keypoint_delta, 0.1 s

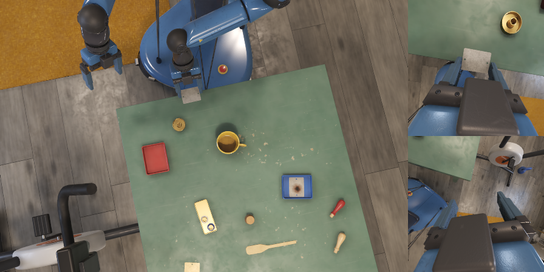R -320 1218 322, -8 88 -47, -74 -37 -56, 94. L -62 1374 313, 11 87 -48, -98 0 -22, 63. Base. Camera 1386, -1 99 11, 100 1 0

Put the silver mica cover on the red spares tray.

R500500500 L501488499500500503492500497 B500500500
